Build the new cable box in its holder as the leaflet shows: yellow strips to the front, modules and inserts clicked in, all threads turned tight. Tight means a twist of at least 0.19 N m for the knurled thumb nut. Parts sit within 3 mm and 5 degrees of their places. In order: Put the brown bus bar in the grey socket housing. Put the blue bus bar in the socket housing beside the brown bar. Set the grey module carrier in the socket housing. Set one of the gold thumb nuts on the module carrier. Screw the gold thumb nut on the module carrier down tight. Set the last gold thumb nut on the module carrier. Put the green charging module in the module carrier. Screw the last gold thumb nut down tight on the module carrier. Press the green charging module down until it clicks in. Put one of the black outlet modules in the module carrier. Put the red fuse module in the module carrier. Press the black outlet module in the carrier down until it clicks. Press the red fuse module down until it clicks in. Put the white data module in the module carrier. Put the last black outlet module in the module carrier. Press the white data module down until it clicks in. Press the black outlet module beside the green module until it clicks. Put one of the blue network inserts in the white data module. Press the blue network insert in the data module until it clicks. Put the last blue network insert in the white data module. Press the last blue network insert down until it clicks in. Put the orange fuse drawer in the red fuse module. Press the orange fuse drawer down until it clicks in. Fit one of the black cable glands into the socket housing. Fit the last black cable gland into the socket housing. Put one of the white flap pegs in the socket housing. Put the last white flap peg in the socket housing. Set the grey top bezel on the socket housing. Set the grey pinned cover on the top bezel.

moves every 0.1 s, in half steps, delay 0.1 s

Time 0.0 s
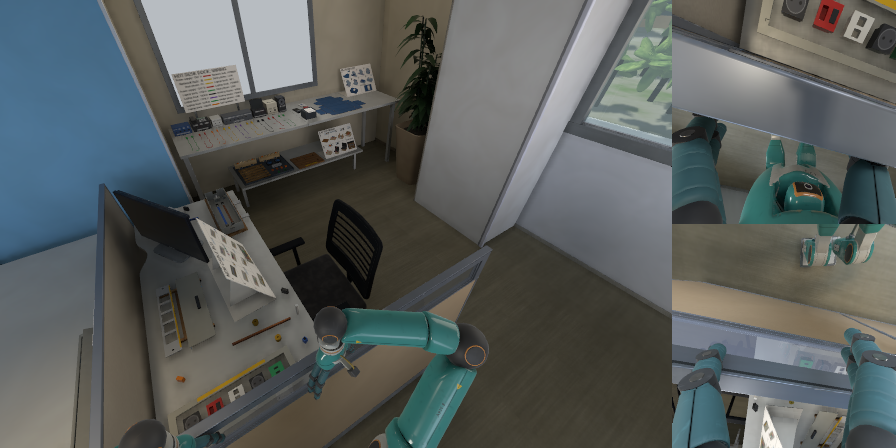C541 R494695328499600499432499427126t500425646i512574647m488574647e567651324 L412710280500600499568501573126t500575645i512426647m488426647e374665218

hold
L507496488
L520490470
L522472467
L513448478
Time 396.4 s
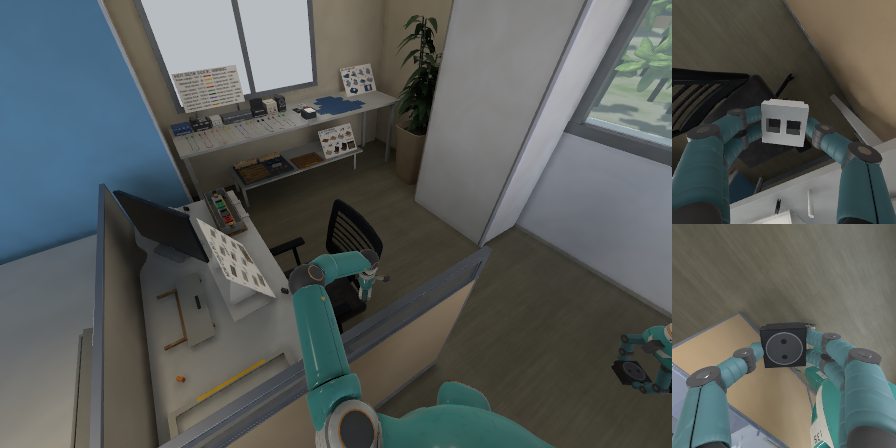C541 R671674319500600500495500400042t500471645i512529646m488529646e695628250 L526736418502599514483514403042t500530645i512471646m488471646e480642362

B528475498
B530474498
B531472498
B533470498
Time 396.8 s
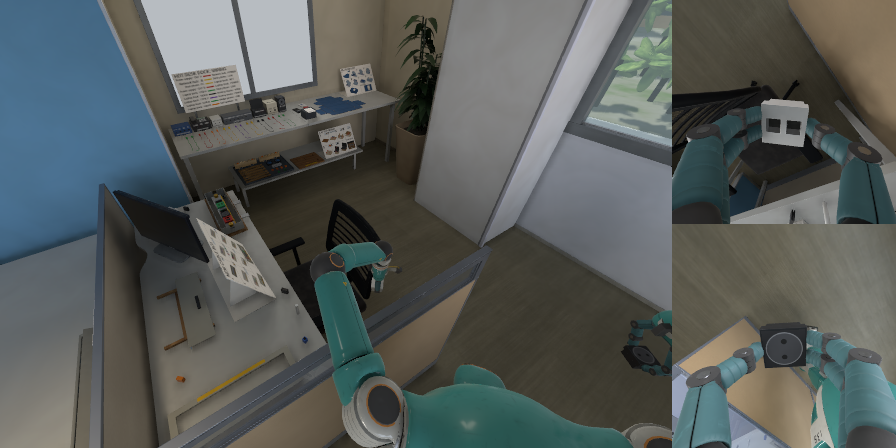C541 R684674329500600500495500400042t500471645i512529646m488529646e708628259 L540736429502599514482514403042t500530645i512471646m488471646e494642372

B535469498
B536468498
B538466498
B539465498
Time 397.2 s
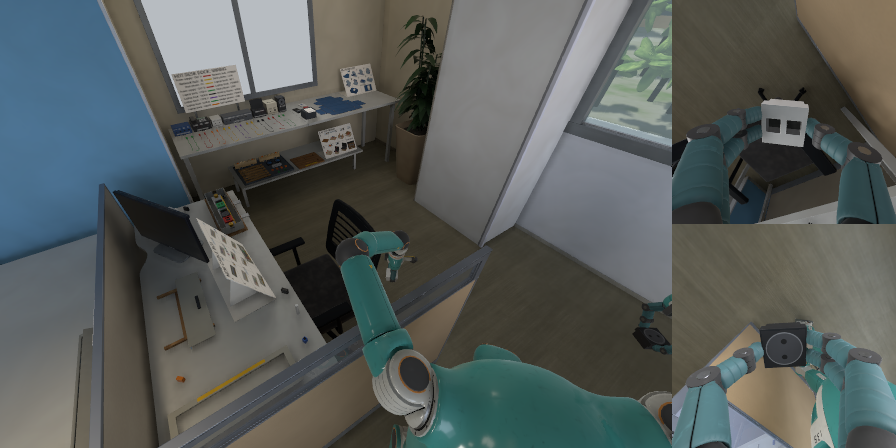C541 R701674340500600500494500400042t500471645i512529646m488529646e724628271 L557736441502599514482514403042t500530645i512471646m488471646e511642385

B540465498
B541463498
B543462497
B543462497
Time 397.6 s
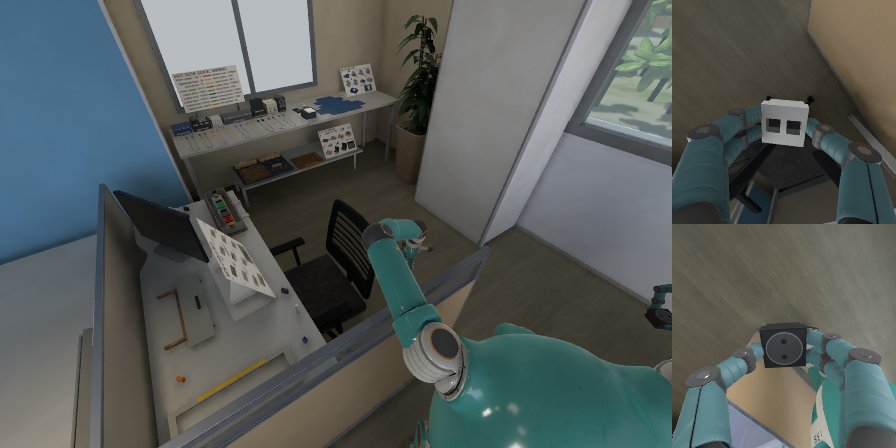C541 R720674354500600500494500400042t500471645i512529646m488529646e743628285 L577736456502599514481514403042t500530645i512471646m488471646e530642400

B543462497
B544461498
B544460498
B544460498
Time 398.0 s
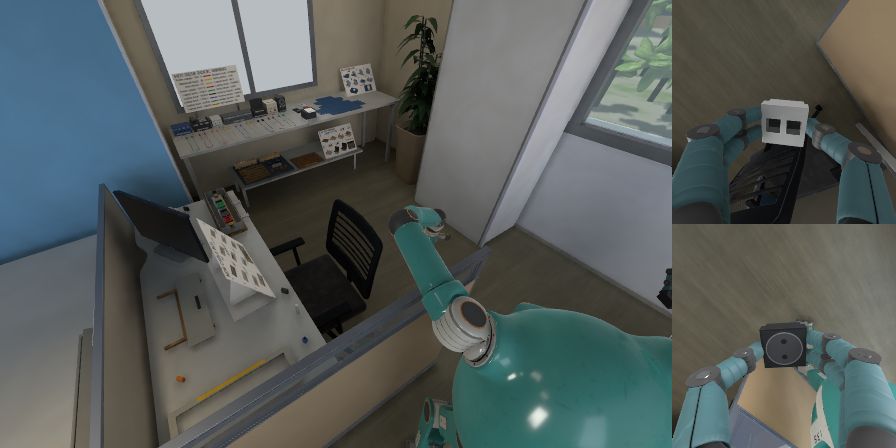C541 R741674369500600500493500400042t500471645i512529646m488529646e764628299 L599736472502599514480514403042t500530645i512471646m488471646e552642417

B544461497
B544461497
B544461497
B544461498
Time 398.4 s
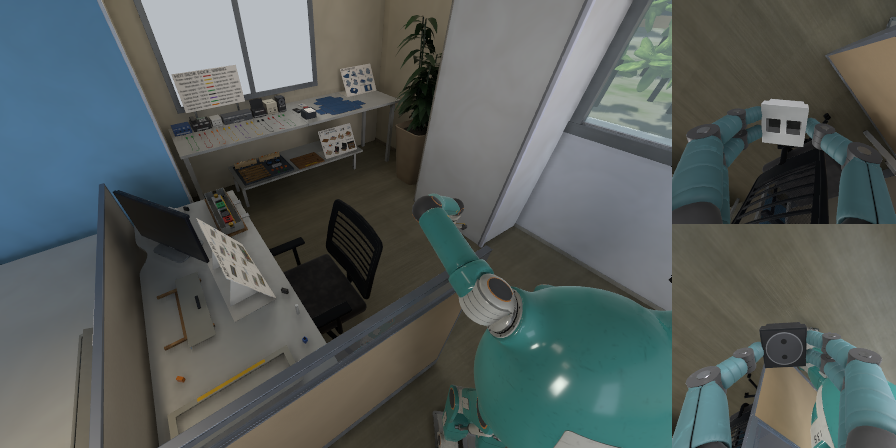C541 R763674384500600500492500400042t500471645i512529646m488529646e785628314 L622736488502599514480514403042t500530645i512471646m488471646e574642433

B543461498
B542462498
B541463497
B541464497
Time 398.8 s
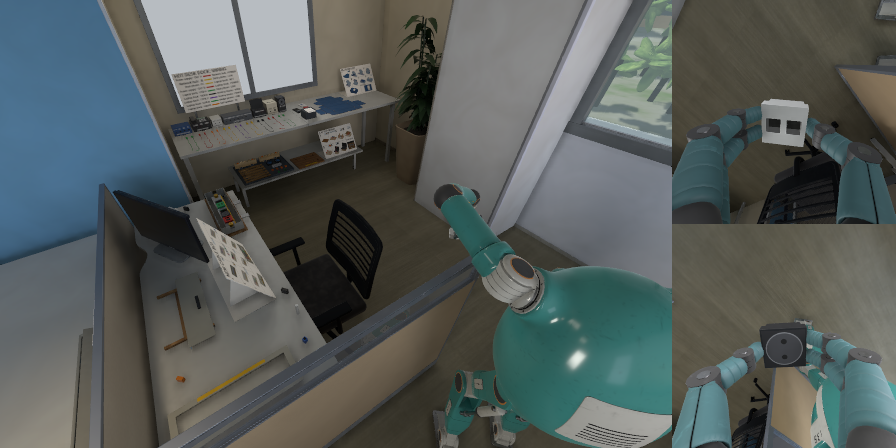C541 R785674399500600500491500400042t500471645i512529646m488529646e806628328 L644736504502599514479514403042t500530645i512471646m488471646e596642449

B540465498
B538466498
B537467498
B535468498
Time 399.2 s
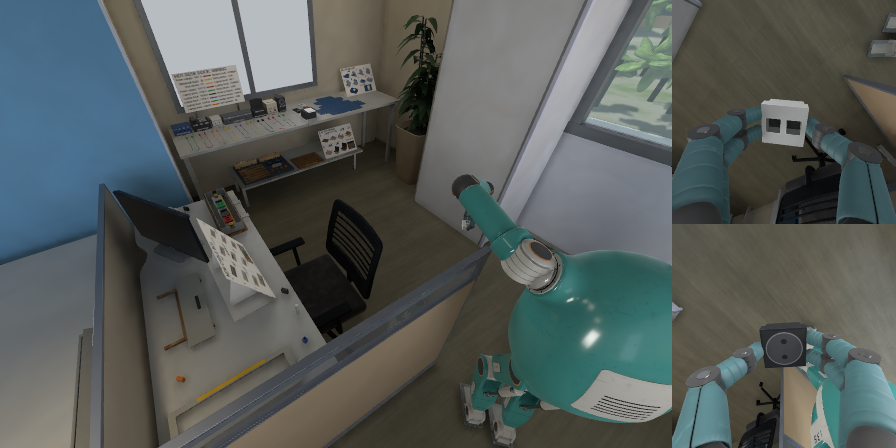C541 R804674412500600500490500400042t500471645i512529646m488529646e825628341 L664736518503599514478514403042t500530645i512471646m488471646e616642463

B534470498
B532471498
B530473498
B528475498
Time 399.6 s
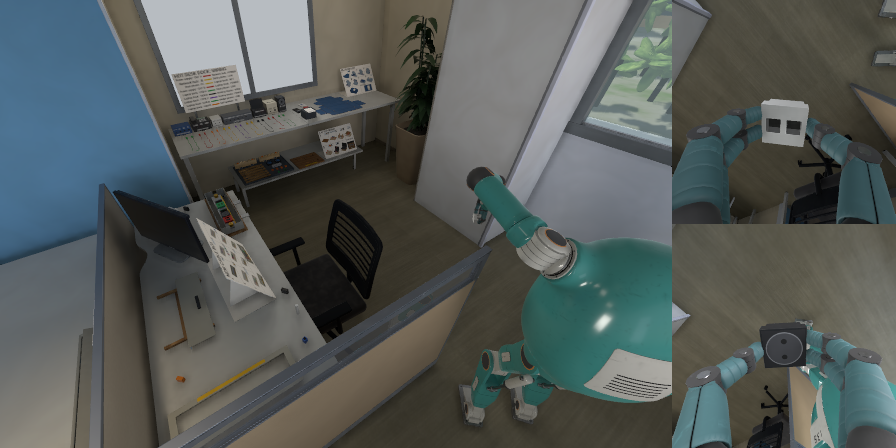C541 R821674423500600500490500401042t500471645i512529646m488529646e841628352 L682736530503599514477514404042t500530645i512471646m488471646e633642476

B527476499
B525478499
B522481499
B520482498
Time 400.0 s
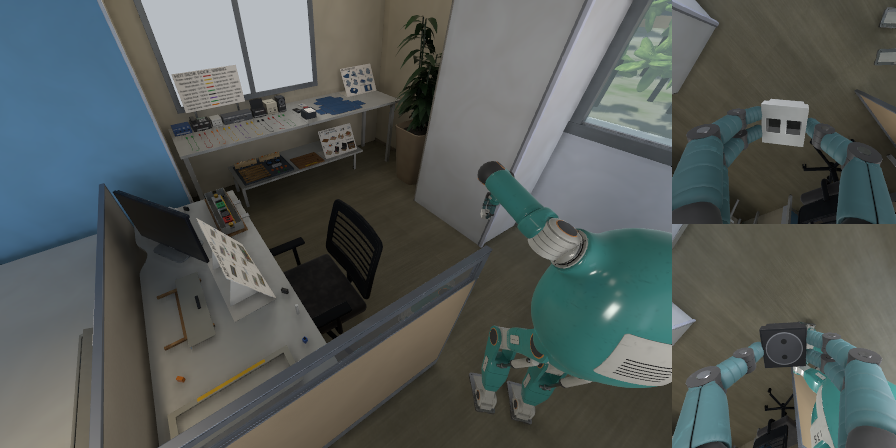C541 R835674431500600500489500401042t500471645i512529646m488529646e854628361 L696736539503599514477514404042t500530645i512471646m488471646e646642485

B518484499
B515486499
B513488499
B511491499
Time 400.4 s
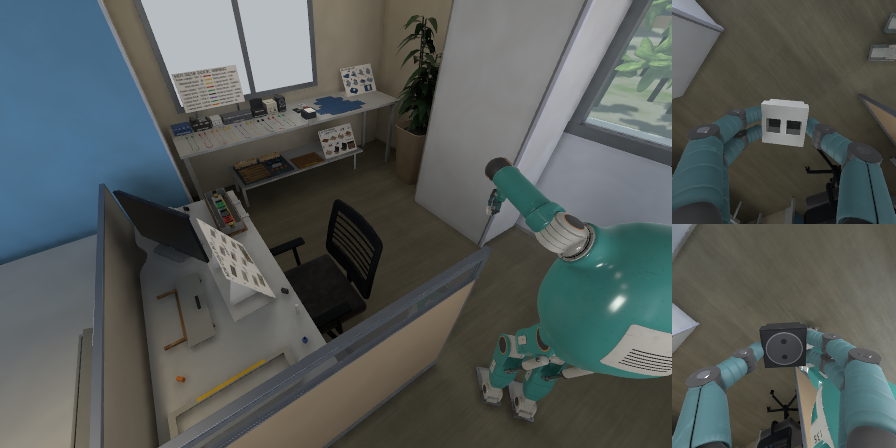C541 R844674437500600500489500401042t500471645i512529646m488529646e863628366 L705736545503599514477514404042t500530645i512471646m488471646e656642492

B508493500
B505495500
B503497500
B502500501
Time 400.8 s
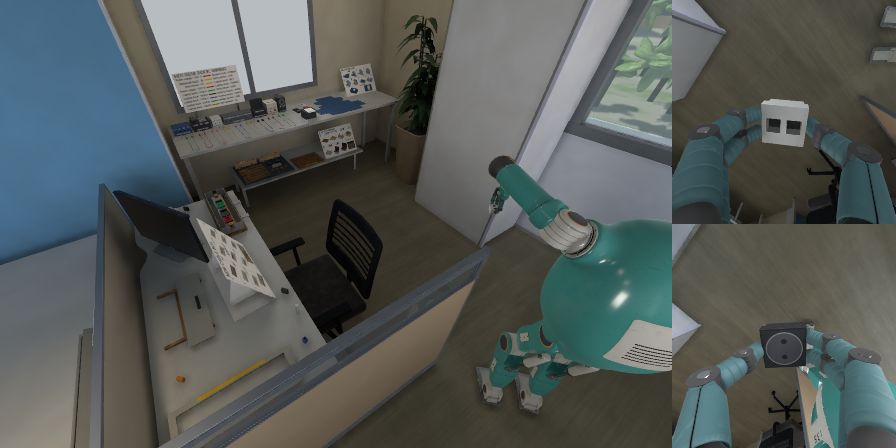C541 R848674440500600500489500401042t500471645i512529646m488529646e867628369 L710736548503599514477514404042t500530645i512471646m488471646e660642495

B504501503
B509501506
B515502510
B520502514
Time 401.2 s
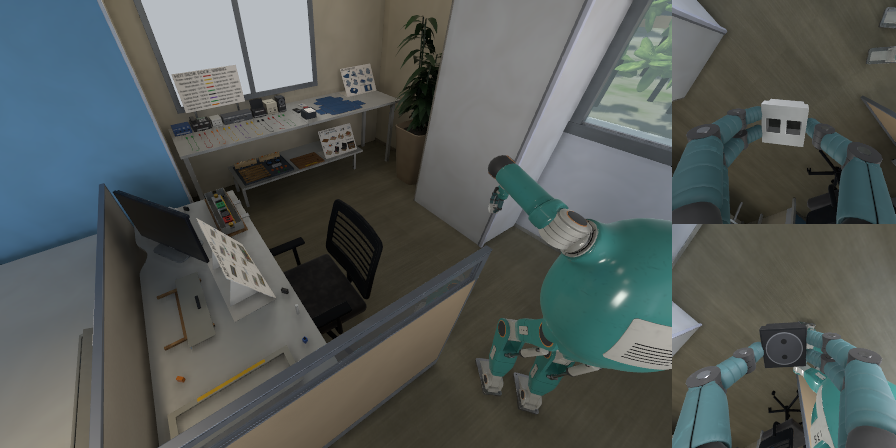C541 R847674442500600500490500401042t500471645i512529646m488529646e868628372 L708736549503599514478514404042t500530645i512471646m488471646e660642496

B524503518
B529504521
B534505524
B538505528
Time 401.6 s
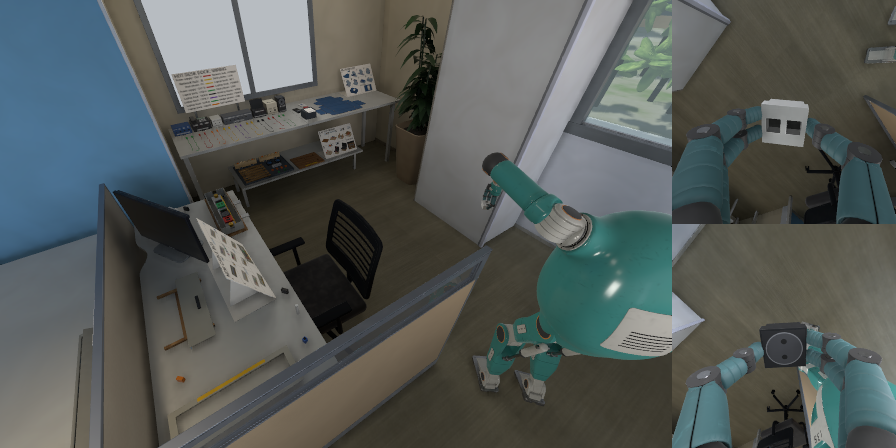C541 R846674459500600500495500400042t500471645i512529646m488529646e870628390 L702736558502599514483514403042t500530645i512471646m488471646e655642502

B542506531
B546507534
B550508536
B553508538
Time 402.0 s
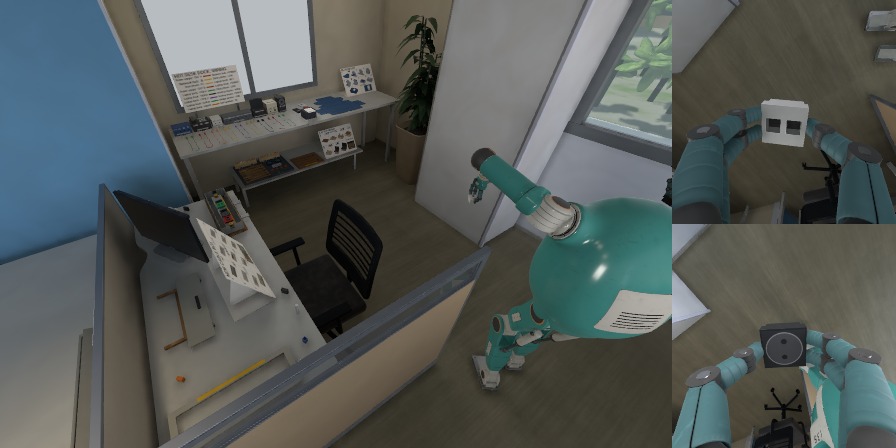C541 R841674488500600500504500400042t500471645i512529646m488529646e871628421 L688736573501599514492514401042t500530645i512471646m488471646e647642513

B556509541
B560510544
B562510545
B565510547
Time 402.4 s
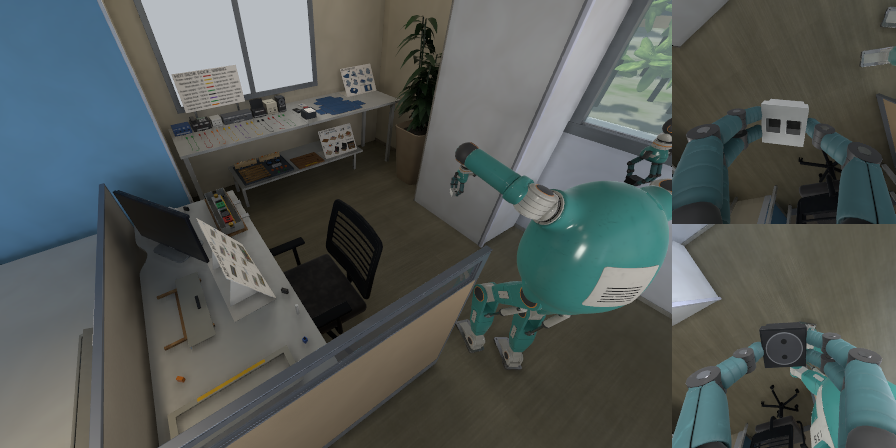C541 R830674526500600500517500401042t500471645i512529646m488529646e868628464 L667736591499599514504514401042t500530645i512471646m488471646e634642526

B567511549
B568511549
B569511550
B570512551
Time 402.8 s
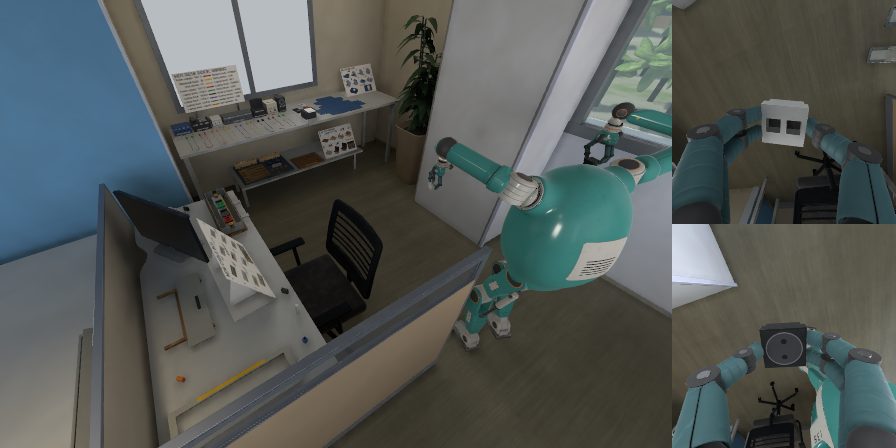C541 R811674569500600500532500405042t500471645i512529646m488529646e858628513 L640736609497599514519514403042t500530645i512471646m488471646e617642540

B572513553
B572512553
B572512553
B571512552
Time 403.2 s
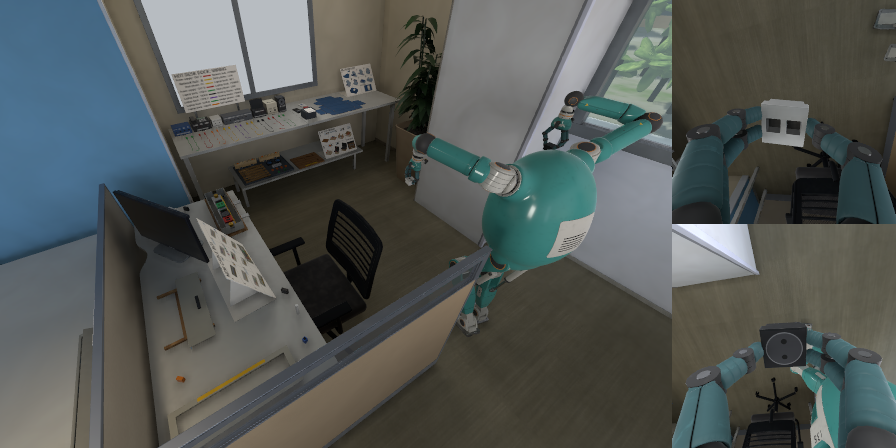C541 R783674612500600500547500412042t500471645i512529646m488529646e838628564 L607736624495599513535514407042t500530645i512471646m488471646e596642551

B570512551
B569511550
B569511550
B567511549
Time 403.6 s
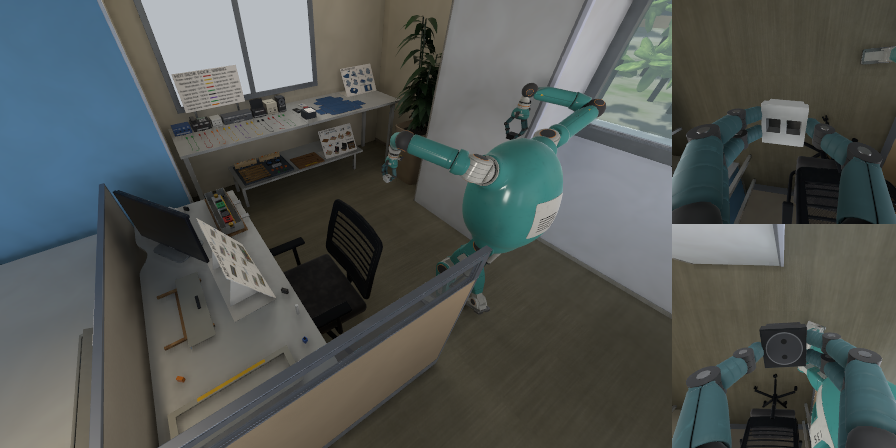C541 R749674648500600500560500420042t500471645i512529646m488529646e811628610 L574736632492599512549514414042t500530645i512471646m488471646e574642559

B565511547
B562510545
B559509543
B556509541
